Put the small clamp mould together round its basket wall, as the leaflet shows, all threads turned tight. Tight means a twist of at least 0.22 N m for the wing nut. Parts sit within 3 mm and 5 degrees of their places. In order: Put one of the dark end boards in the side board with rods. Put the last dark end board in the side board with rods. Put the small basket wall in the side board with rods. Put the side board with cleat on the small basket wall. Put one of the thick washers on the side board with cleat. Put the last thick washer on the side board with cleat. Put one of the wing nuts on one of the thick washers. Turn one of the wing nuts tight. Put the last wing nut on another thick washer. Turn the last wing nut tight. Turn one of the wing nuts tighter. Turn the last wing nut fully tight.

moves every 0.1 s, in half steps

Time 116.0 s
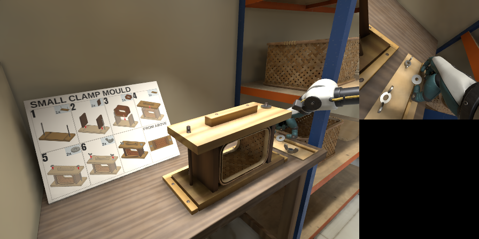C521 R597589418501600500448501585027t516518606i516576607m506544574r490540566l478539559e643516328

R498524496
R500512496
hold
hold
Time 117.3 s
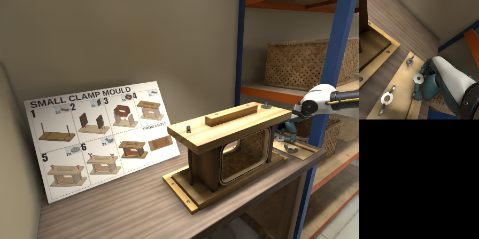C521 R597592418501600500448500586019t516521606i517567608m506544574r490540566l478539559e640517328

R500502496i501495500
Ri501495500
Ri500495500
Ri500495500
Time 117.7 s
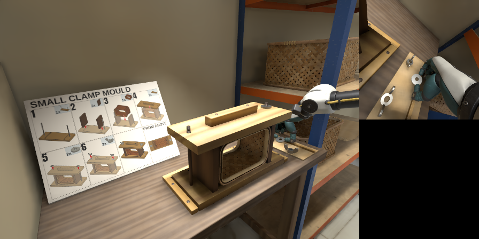C521 R596592418500600500448500585018t516520606i518562608m506544574r490540566l478539559e640517328

Ri500495500
R502502494t500501500i500498499
Rt501504499i501497497m500500497r500500497l501500498
hold
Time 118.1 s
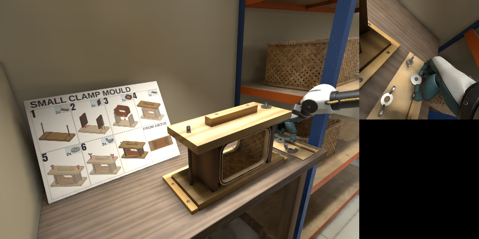C521 R597592418500600500448500585017t516521606i518560608m506544573r490540565l479539559e640517328

Rt501504500i501495498m500500497r500500497l501500497
Rm500500497r500500497
R500496498t500502501i500497500m500500497r500500497l500500498
R500488498t500503501m500500497r500500497l500500498
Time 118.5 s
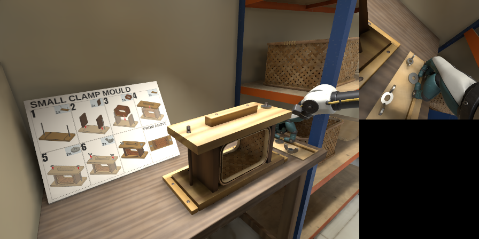C521 R597592418500600500448500586010t517525605i519555606m506544569r490540561l479539556e640517328

R498484498t500503500i500498500m500500497r500501497l500500498
Rt500503500i500497500m500500497l500501498
R500490496t501503499m500501498
Rt501504501i500498502m500500508r500500507l500499506
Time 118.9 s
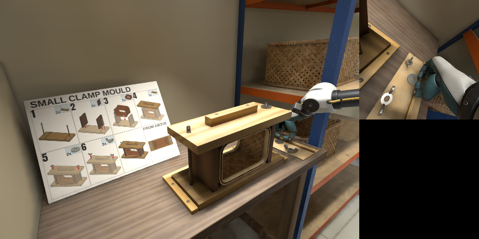C521 R597591418500600500448500586005t517528606i519552606m507544565r490541559l479540553e642517328

Rt501504501
Rt500504501i500499501
Rt500505500i500501500
Rt499492499i498518499
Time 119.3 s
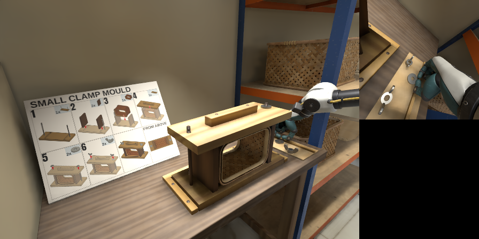C521 R597591418500600500448500586000t518534607i519552608m507544574r490540566l478539560e642517328

Rt498485500i497524499
hold
hold
Rt500497500
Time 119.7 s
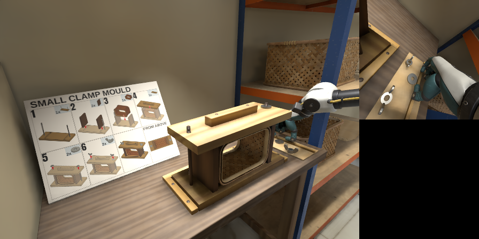C521 R597591418500600500448500586025t516519607i516575607m507544574r490540566l478539560e642517328

hold
R500488496
R500474496
R500466496
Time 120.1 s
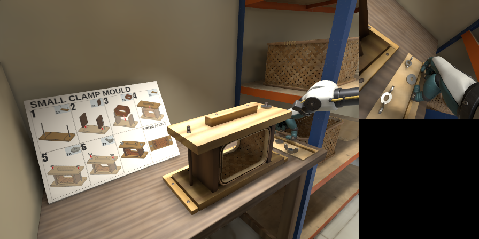C521 R597588418500600500448500586027t516518607i516576607m507544574r490540566l478539560e643516328

R500468496
R500478496
R500488498
R498494498
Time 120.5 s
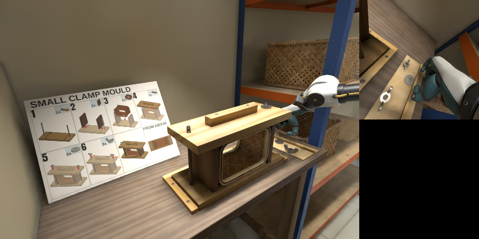C521 R597585418500600500448500586027t516518607i516576607m507544574r490540566l478539560e647515329

hold
hold
R493506488496500506500
R489516481493500513500
R486528479491500515500
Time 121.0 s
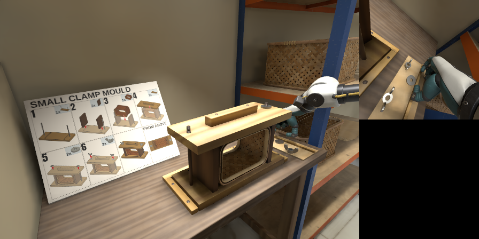C521 R596587417496600498448500586027t516518607i516576607m507544574r490540566l478539560e646515329

R491532485493500511500
R493532490496500506500
R498528494
R498516496
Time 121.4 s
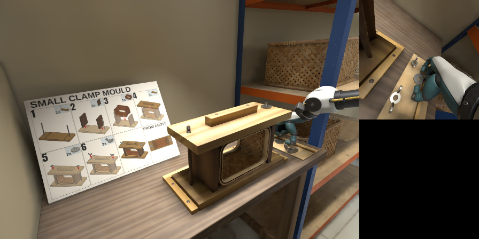C521 R594593415491599494448500585027t516518607i516576607m507544574r490540566l478539560e642517328

hold
hold
Rt501505500i501495500
hold
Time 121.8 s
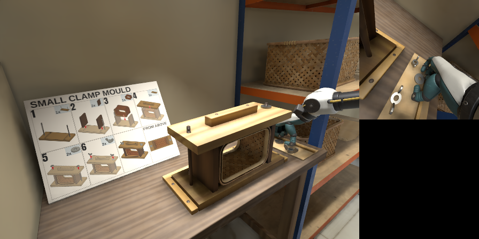C521 R594594415491599495448500585026t516518606i516576607m507544574r490540566l478539560e641517328

hold
Ri500495500
hold
Ri500496500
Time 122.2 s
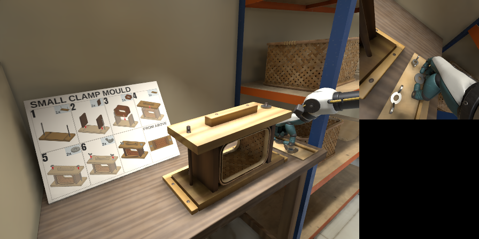C521 R594594415491599494448500586019t517522606i517569607m507544574r490540566l478539560e641517328

Rt500504500i500496500
Ri500496500
Rt499500500i500499500
Rt500502499i500498499m500500499r500500499l501500499
Rt500503499i500497498m500500497r500500497l501500497
Rt501504499i501496499
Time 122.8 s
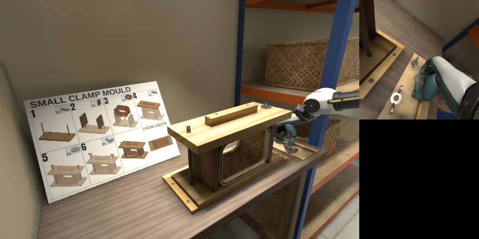C521 R594594415491599495448500586016t517524606i517567607m507544573r490540565l479539558e641517328

R500496496t500503499m500500497r500500497l501500497
R500490496m500500497r500500497l501500497
R500482496
R500470498t499501499m500500497r500500497l500501498
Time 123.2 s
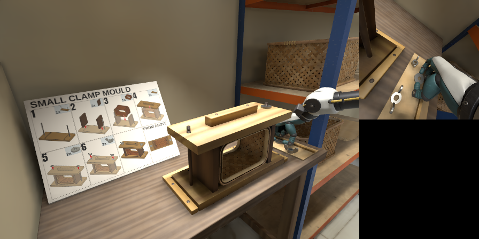C521 R594593415491599494448500586015t518525606i518567608m507544569r491540561l480539555e643517328

R500462498t499500499i500496498m500500497r499501498
R498462498m500500499
R500468496t500502500i500497499r500501500
Rm500500501r500501501l500500501
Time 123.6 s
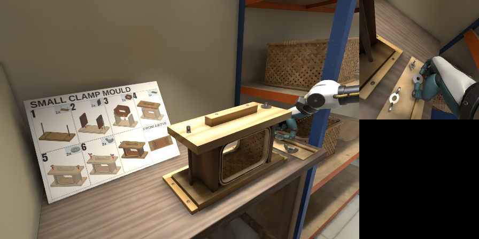C521 R594587415491599495448500586015t517525606i517565607m507544567r490541559l479540554e647515328

hold
hold
R498496498
hold
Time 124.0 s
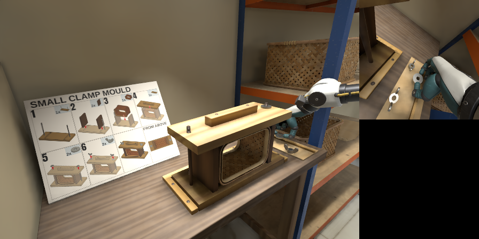C521 R594587415491599495448500586014t517526607i517566608m507544567r490541560l479540555e648515329

R498482496
R496460496
R486432495500498498500
R471406494498496498500
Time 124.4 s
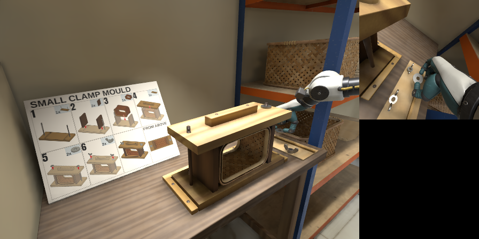C521 R592579414492600494448501585014t517526607i517566608m507544567r490541560l479540555e651512330

R459392491498494496500
R451386488498494498500
R443390482496494498500
R438394479496494498500
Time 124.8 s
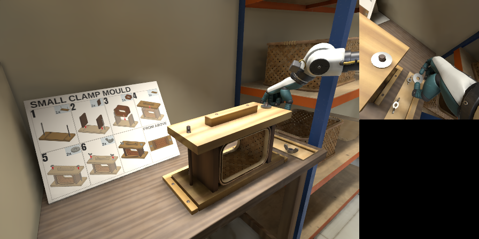C521 R583559412494599492445503583014t517526607i517566608m507544567r490541560l479540555e654505335

R432400471498494500500
R427408463498494500500
R418420454498494502500
R412434446498494502500
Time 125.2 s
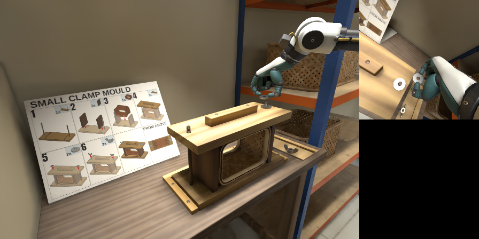C521 R571544407494599491442503581014t517526607i517566608m507544567r490541560l479540555e648505337

R405450439498492504500
R405460435498492504500
R403466431498492504500
R402472429498494502500
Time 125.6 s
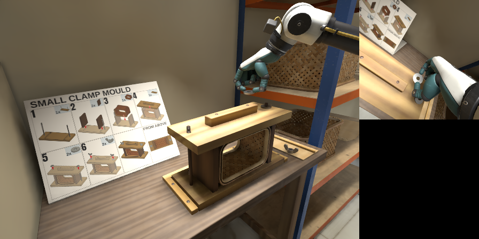C521 R551535393491599490437503578014t517526607i517566608m507544567r490541560l479540555e632513333

R404476427498494502500
R404480427498492502500
R404480425498492502500
R406482425498492502500
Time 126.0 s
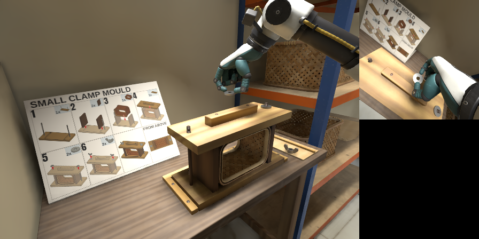C521 R533532380491599488434503575014t517526607i517566608m507544567r490541560l479540555e611520323

R406486425498494502500
R408490423498494502500
R406498423498494502500
R408506423498492502500
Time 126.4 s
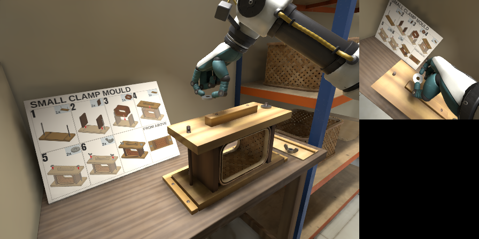C521 R517531367490599486431503573014t517526607i517566608m507544567r490541560l479540555e592521310

R419522430
R436538443500494502500
R459546461500496500500
R480540479
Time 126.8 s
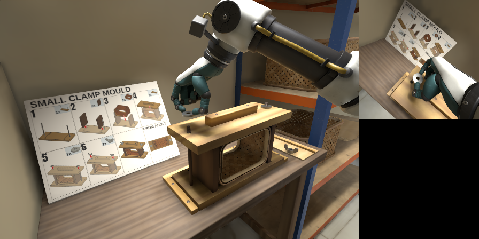C521 R504539356491598485428504570014t517526607i517566608m507544567r490541560l479540555e583520300

R495526492
hold
R502502498
hold
hold
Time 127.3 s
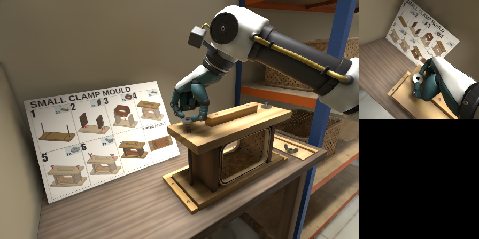C521 R503542356490598485428503570014t517526607i517566608m507544567r490541560l479540555e583521299

hold
Rt499502498m500500501
hold
R502496496
hold
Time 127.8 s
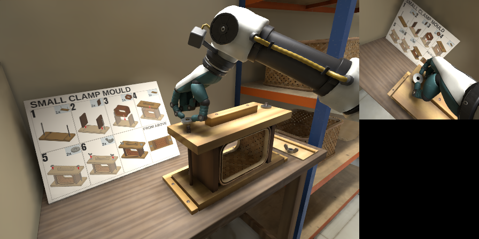C521 R503542356490598485428503570014t517526607i517566608m507544568r490541560l479540555e583521299

R502496496
hold
hold
R502502498500498504500
R502508498500498506500
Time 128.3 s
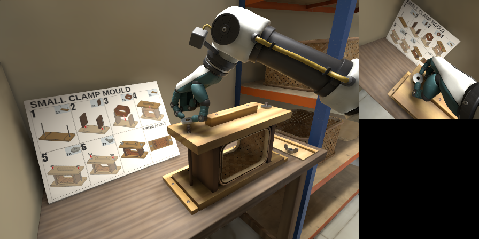C521 R503542356489598485428502569014t517526607i517566608m507544568r490541560l479540555e584522299

R504516498
R502516496500500504500
R500518496
R500518496
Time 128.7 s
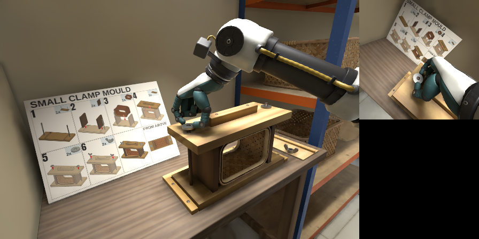C521 R503546356487598485428501569014t517526607i517566608m507544568r490541560l479540555e586523298

R500514498
R502512496
R502506498
hold
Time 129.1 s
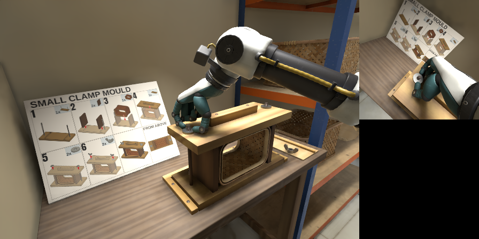C521 R503549356487598485428501569014t517526607i517566608m507544568r490541560l479540555e587524298

R500498498
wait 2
Rt499500499i500498499
Rt501500500i500499500
Rt500498500i500502500
